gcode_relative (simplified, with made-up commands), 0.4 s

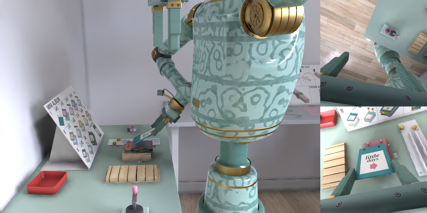R 227 -269 906, 66 -13 -74, -21 -98 -1, 83. L 332 318 1292, 0 0 -100, 0 -100 0, 110. Base. Camera 495 935 1321, -23 -94 -25, -97 24 -1

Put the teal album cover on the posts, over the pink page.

T1 G91 G1 X-10.6 Y-6.2 Z-27.5 A-3.2 B-15.1 C0.4 S78.2
